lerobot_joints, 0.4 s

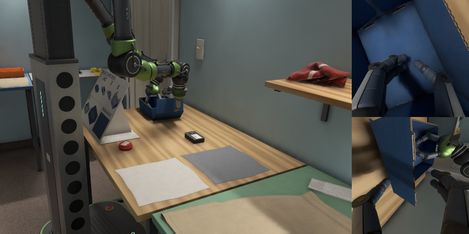R joints -12 -5 92 8 -77 -61, 475 -32 117, 30 72 -62, 14 61 78, 85, tips 0 -52 146, 12 50 147, -12 50 147. L joints -3 28 34 -5 -99 -50, 479 151 23, -18 -41 -89, -72 67 -17, 13, tips 0 16 146, 12 -15 146, -12 -15 146. Torso joints 782. Base. Camera -481 -1243 537, 60 74 -32, 78 -62 3
{"right_j1.pos": -11.9, "right_j2.pos": -5.2, "right_j3.pos": 91.9, "right_j4.pos": 7.5, "right_j5.pos": -76.7, "right_j6.pos": -60.8, "right_grip.pos": 67, "right_thumb_x.pos": 0.0, "right_thumb_y.pos": -51.8, "right_thumb_z.pos": 145.7, "right_index_x.pos": 11.5, "right_index_y.pos": 50.3, "right_index_z.pos": 147.1, "right_middle_x.pos": -11.5, "right_middle_y.pos": 50.3, "right_middle_z.pos": 147.1, "left_j1.pos": -2.8, "left_j2.pos": 27.5, "left_j3.pos": 34.3, "left_j4.pos": -4.8, "left_j5.pos": -99.2, "left_j6.pos": -50.3, "left_grip.pos": 10, "left_thumb_x.pos": 0.0, "left_thumb_y.pos": 15.6, "left_thumb_z.pos": 146.1, "left_index_x.pos": 11.5, "left_index_y.pos": -14.6, "left_index_z.pos": 146.4, "left_middle_x.pos": -11.5, "left_middle_y.pos": -14.7, "left_middle_z.pos": 146.3, "t1.pos": 782.3, "forward.pos": 0.0, "left.pos": 0.0, "turn_left.pos": 0.0}

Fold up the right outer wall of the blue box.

{"right_j1.pos": -11.7, "right_j2.pos": -4.9, "right_j3.pos": 89.5, "right_j4.pos": 9.4, "right_j5.pos": -73.6, "right_j6.pos": -61.7, "right_grip.pos": 80, "right_thumb_x.pos": 0.0, "right_thumb_y.pos": -60.5, "right_thumb_z.pos": 145.7, "right_index_x.pos": 11.5, "right_index_y.pos": 58.7, "right_index_z.pos": 147.2, "right_middle_x.pos": -11.5, "right_middle_y.pos": 58.7, "right_middle_z.pos": 147.2, "left_j1.pos": -2.8, "left_j2.pos": 27.7, "left_j3.pos": 32.5, "left_j4.pos": -4.8, "left_j5.pos": -97.4, "left_j6.pos": -50.3, "left_grip.pos": 22, "left_thumb_x.pos": 0.0, "left_thumb_y.pos": 29.8, "left_thumb_z.pos": 150.3, "left_index_x.pos": 11.5, "left_index_y.pos": -14.6, "left_index_z.pos": 145.9, "left_middle_x.pos": -11.5, "left_middle_y.pos": -14.8, "left_middle_z.pos": 146.2, "t1.pos": 781.4, "forward.pos": 0.0, "left.pos": 0.1, "turn_left.pos": 0.0}
